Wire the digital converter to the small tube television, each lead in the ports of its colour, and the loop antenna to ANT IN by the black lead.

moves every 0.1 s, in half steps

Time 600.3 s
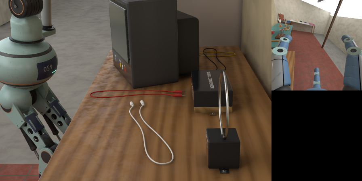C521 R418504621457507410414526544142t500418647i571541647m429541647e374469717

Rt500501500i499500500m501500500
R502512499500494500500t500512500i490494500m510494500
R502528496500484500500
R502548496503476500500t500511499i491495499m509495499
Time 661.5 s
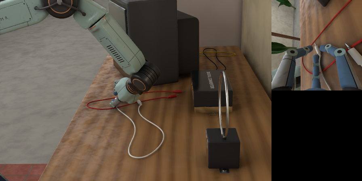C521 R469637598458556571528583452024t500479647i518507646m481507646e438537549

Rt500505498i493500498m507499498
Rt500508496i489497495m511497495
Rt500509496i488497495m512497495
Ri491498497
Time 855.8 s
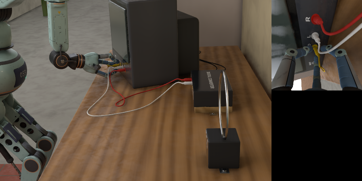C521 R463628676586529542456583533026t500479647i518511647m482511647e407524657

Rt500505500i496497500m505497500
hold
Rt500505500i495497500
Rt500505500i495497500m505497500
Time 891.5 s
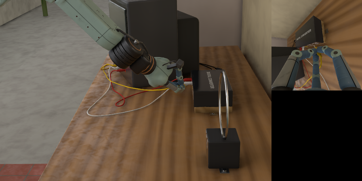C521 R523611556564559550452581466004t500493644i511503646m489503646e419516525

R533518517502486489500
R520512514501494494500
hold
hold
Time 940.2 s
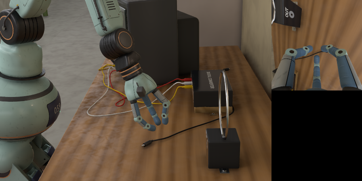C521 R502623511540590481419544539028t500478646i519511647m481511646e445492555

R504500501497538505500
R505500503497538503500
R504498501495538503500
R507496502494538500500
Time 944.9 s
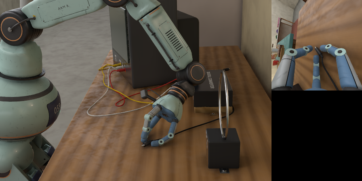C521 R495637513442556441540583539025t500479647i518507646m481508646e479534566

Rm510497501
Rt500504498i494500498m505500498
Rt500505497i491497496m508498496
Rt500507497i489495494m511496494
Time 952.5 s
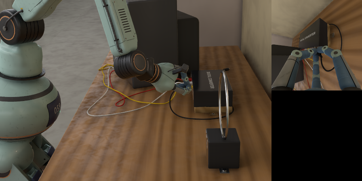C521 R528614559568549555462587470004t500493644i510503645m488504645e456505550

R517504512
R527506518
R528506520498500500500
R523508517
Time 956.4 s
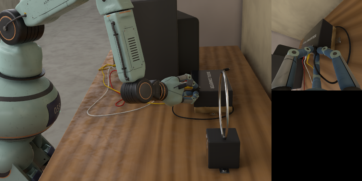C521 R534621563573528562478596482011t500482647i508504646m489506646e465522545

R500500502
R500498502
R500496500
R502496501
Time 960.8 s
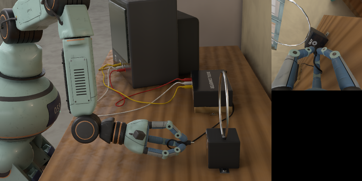C521 R516627485597522495478598502006t500485646i506505646m492505645e446532518

hold
hold
hold
hold
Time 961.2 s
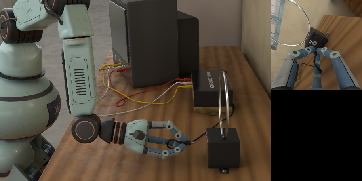C521 R516627485597522495478598502006t500485646i506505646m492505645e446532518

hold
hold
hold
hold
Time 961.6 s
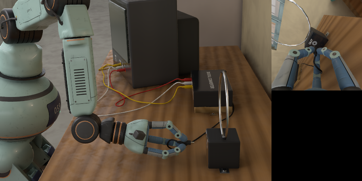C521 R516627485597522495478598502006t500485646i506505646m492505645e446532518

hold
hold
hold
hold
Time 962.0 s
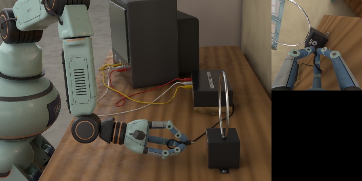C521 R516627485597522495478598502006t500485646i506505646m492505645e446532518

hold
hold
hold
R502500500
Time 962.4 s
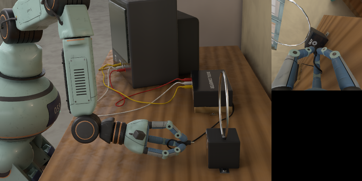C521 R516627485597522495478598502006t500485646i506505646m492505645e446532518

R512502499
R523506500
R527508501
R523508500
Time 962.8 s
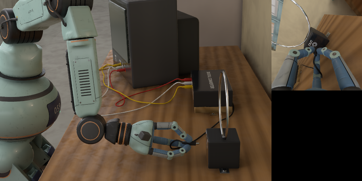C521 R520628485597522495478598502006t500485646i506505646m492505645e448533519

R513504501
hold
hold
R500500500
R502500500
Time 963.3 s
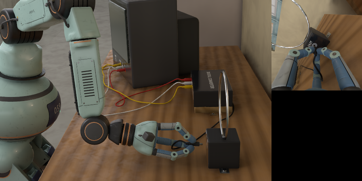C521 R522628485597522495478598502006t500485646i506505646m492505645e449534519

R504502499499502496500
R504506501498504490500
R504506501497504488500
R504504501498504492500
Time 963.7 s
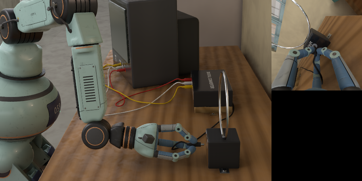C521 R523629485598516492484599501006t500485646i506504646m492505645e450537519

R506504500499502496500
R509502502
R509502504
R507502504
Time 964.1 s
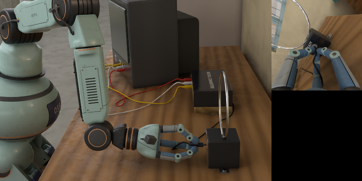C521 R525630486599515492485599501006t500485646i506504646m492505645e451539519

R506502500
R504500499
R506500499
R506500500
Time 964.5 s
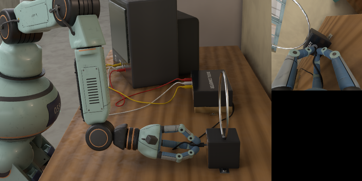C521 R525630486599515492485599501005t500485646i505504645m492505645e451539519

hold
hold
hold
R506500499508500498500t500519490i480487484m520487485
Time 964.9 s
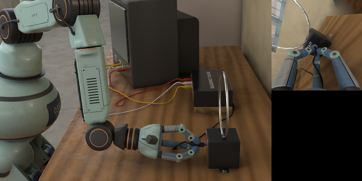C521 R525630486599515492485599501005t500485646i505504645m492505645e451539519

R510500498516500498500t500521489i477486482m523486483
R512502499518500500500t500521488m523486483
R512502499516500498500m522486483
R514502499500500500500
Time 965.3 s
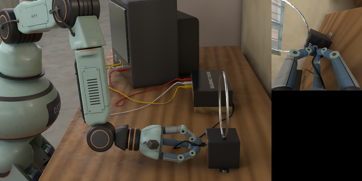C521 R526630486599514493487598512004t500485646i504504644m493506645e451540519

R516502500480500503500
R518500500470500503500
R520502499470500503500
R523502500476500502500
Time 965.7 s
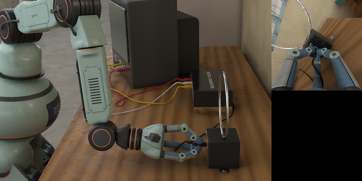C521 R527630485599514490485599493003t500486646i503505644m493507645e452540520

R521502501484500502500
R516502500490500502500
hold
hold
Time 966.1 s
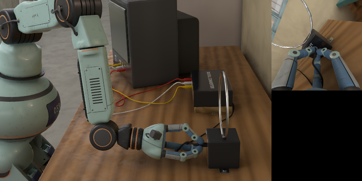C521 R528630485598514489485598487004t500486645i503505644m493507645e453540520

R516502500510500500500
R518502500522500499500
R518502500527500500500
R518500500529500499500
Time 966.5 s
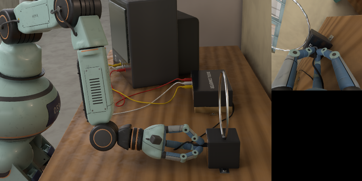C521 R528630485599515491486599502004t500487645i503505644m493507645e452540520

R518500500520500499500
R516500500510500500500
R509500502500500500500
R499500502490500500500
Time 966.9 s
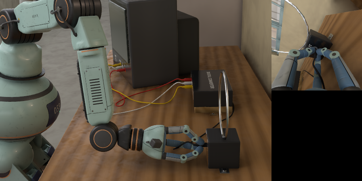C521 R528630485599514492486599508003t500487645i504504644m494508645e452540520

R497500503486500501500
R495500503488498503500t500514493i483489488m517487488
Rt500505497i494496496m506496496
R496500501498500500500t500499500i501501500m500501500
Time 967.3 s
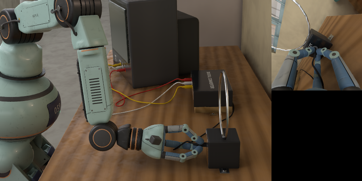C521 R527630485599515492485599501004t500486646i504504645m493507645e452539520

Rt500498500i503502500m498502500
Rt500496499i504502499m496502499
Rt500493500i510505501m492502500
Rt500493501i510505502m492502501
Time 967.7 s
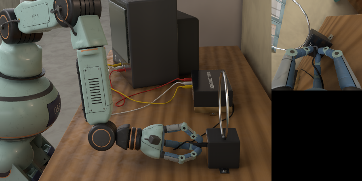C521 R527630486599515491485599501018t500479646i511508645m487510645e452539520

Rt500498501i509504502m493501501
Rm496500501
hold
hold
Rt500504500i496497500m504498500
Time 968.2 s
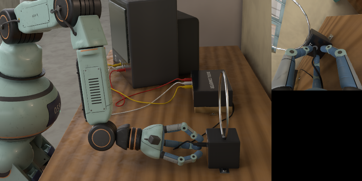C521 R527630485599515491485599501026t500479646i517511647m482510646e452539520

hold
Rt500504500i496497500m504497500
Rt500504500i495497500m504497500
Rt500504500i495497500m504497500
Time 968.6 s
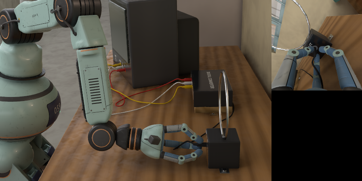C521 R527630485599515491485599501016t500483646i513508647m486508647e452539520

Rt500502500i495497500m504498500
Rt500499500i495497500
Ri495497500m500500499
Ri495497500
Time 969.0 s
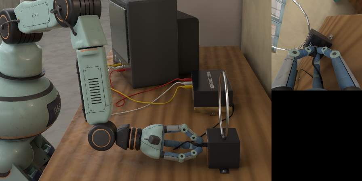C521 R527630486599515491485599501010t500483647i507504647m489507647e452539520

Ri495497500
Rt500504498i494497496m505497497
Rt500511495i487492490m514492493
Rt500514494i483490487m517490490
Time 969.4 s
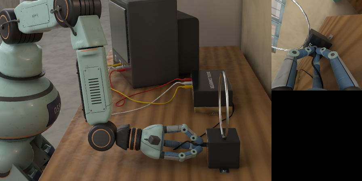C521 R527630485599515491485599501006t500485646i504503647m490506646e452539520

R500500502t500515493i481489486m519489488
R500500502504500499500t500517491i479487483m521487485
R505502503512500499500t500519489i477486480m523485483
R507502502518500500500t500521488i474485477m522483481
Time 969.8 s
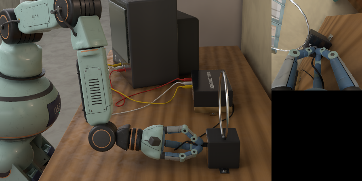C521 R527630485599514492486599505001t500486645i504501646m496507644e452540520

R509500504522498499500t500523486i472485474m522482479
R513500503510498500500
R514500505486500501500i472489476m518483482
R516500506468500504500
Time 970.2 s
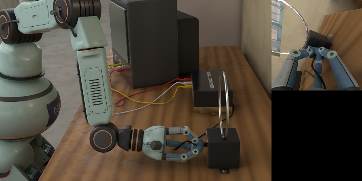C521 R528630485599514493486598512000t500489644i503497644m500507642e452540520

R516500506462498503500t500495502i502506503m494497505
R514500507468498502500
R512502507476498502500m495496504
R510502506494500501500m499494502
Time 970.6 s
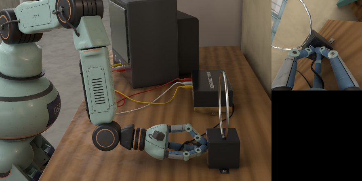C521 R530630485598514489485598487003t500486645i506500647m496508647e453540521

R510502506515500500500m502493500
R510502506520498499500t500497502m503493500
Rt500502499i491499496m506492495
Rt500512494i479492486m517485485
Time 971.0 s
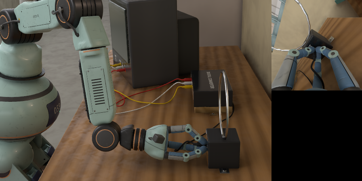C521 R529630485599514491485599496004t500485645i508500647m498507648e453540520

R512500505500500500500t500521488i469486475m527479474
R510500506t500522487i469487473m528478471
Ri471490476m522480476
R506502507t500518490i475491479m518484480
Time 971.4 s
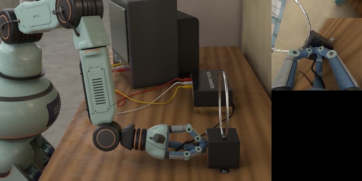C521 R530630485599514490486599496002t500488644i505495644m506505643e453540521

R503502505t500507497i489499492m503492493
Rt500495501i508509500m485503501
Rt500491503i515513503m477506504
R499502504502498501500
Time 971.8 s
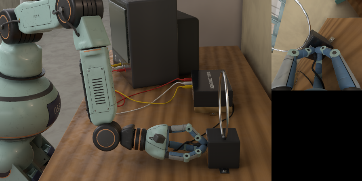C521 R530630485599514490485599496007t500486644i510501644m496509643e453540521

R491500506506498500500t500491503i508510502m486504503
R489498505508500498500t500493502m493500501
R488500503506500499500t500497501i500503500
R492502500t500501500
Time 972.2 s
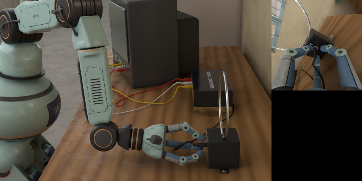C521 R528630486599514492486599500028t500477647i518510646m482512647e452540520

R496500499502500500500
hold
hold
R502496501501500512500t500501500m500499500
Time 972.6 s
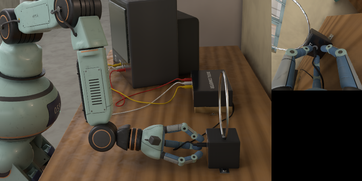C521 R527630486599514492486599501027t500478647i519511647m482511647e452540520

R502492501502500524500
R500490502502500526500
R500492502501500522500
R502496501500498515500
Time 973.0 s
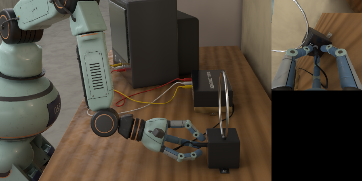C521 R527629486595531492470595503026t500479647i518511647m481510647e451530523

hold
R500500500500500502500
hold
R500498500
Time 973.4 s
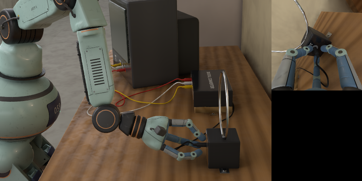C521 R527629486594533492467594502026t500479647i518511647m481510647e451529524

R500498498
R498498499502500500500
hold
hold
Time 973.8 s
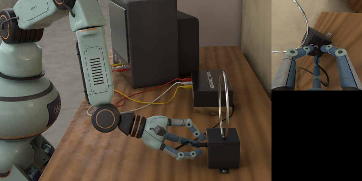C521 R527628486594533493467594503026t500479647i518511647m481510647e451529523

Rt500506500i496498500m504498500
hold
Rt500506500i496498500m505498500
Rt500506500i496497500m505498500
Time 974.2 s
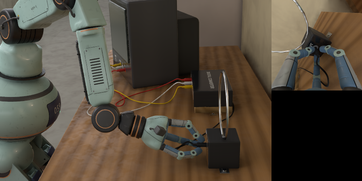C521 R527628486594533493467594503016t500485647i515509647m485508647e451529523

Rt500506500i496497500m505497500
Rt500506500i496497500m501500500
Rt500501499i495498500
Rt500500499i495498500
Rt500502499i499500500m502498499
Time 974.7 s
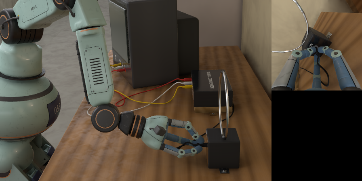C521 R527628486594533493467594503010t500488647i510506647m486509647e451529523

R500500500t500511495i491495494m512492494
Rt500517491i483490488m520488488
Rt500517491i482489487m520488487
hold
R504500499
R508500500498500500500t500517491i480489486m522487486
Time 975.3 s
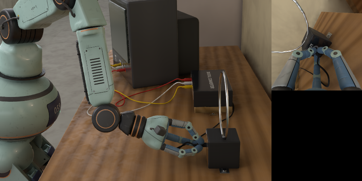C521 R527628486594533493467594503006t500491646i509505646m488508647e451529524

R510500500484500502500t500519489i478488484m524486483
R513502501476500502500t500520487i476486481m526484480
R516502500494500500500t500520488
R518502498520500497500m525484481
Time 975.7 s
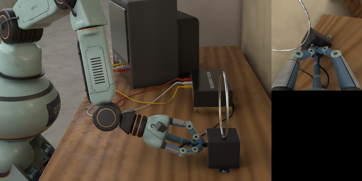C521 R528628486594533490467594498005t500493645i509505646m489509646e452529524

R517502496534500498500t500519489m525483481
R518502498536500497500
R518504498530500497500
R518504498522500499500
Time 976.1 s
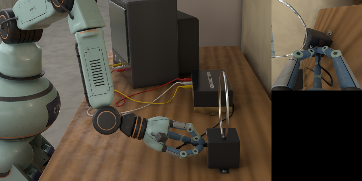C521 R528628486595532498469593519005t500493645i509504645m489510646e451530522

hold
hold
hold
R515504500490498500500
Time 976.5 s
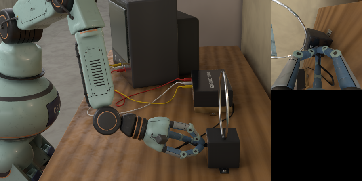C521 R528628486595532499469593521004t500494645i509500644m490511646e450531522

R511504501480498501500
R506504500480500501500
R504504501484500502500
R502504500490500502500
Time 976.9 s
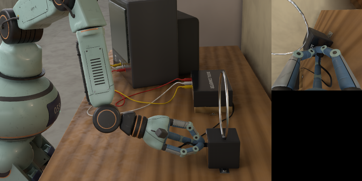C521 R528628486594532495468594509004t500494645i510499644m490510646e451529523

R500504500
R500504500498500500500t500519488m524482482
R498504499t500514491i481493488m519486487
Rt500505498i493498497m507495497
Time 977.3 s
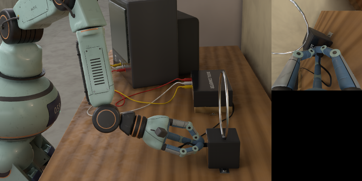C521 R528628486594532495468594508005t500493645i509499644m490510646e451529523

Rt500499500i501501500m499500500
Rt500497500i503502500m497501500
Rt500496499i504503499m496502499
Rt500488500i506507501m491503500
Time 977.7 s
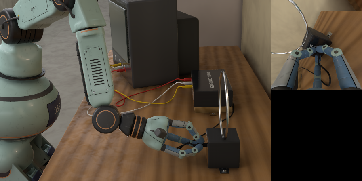C521 R528628486594533495468594508012t500489646i513501644m486512646e451529523

Rt500486500i506508502m492502500
Rt500491501i504508502m497499501
Rt500498500
Rt500501501
